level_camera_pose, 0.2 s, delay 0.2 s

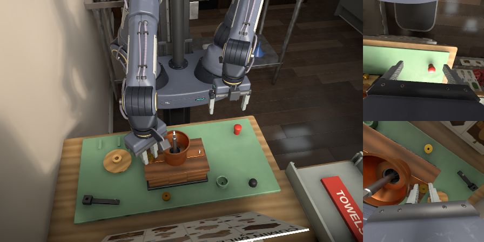R -97 651 455, 0 100 0, -72 0 -70, 25. L 158 654 662, 0 100 0, 99 0 16, 105. Base. Camera 758, 0 74 68, 100 0 0
R476663364500600500428500430025 L539664415500600500599500516105 B500500500

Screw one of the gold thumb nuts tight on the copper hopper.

R476663364500600500400500493000
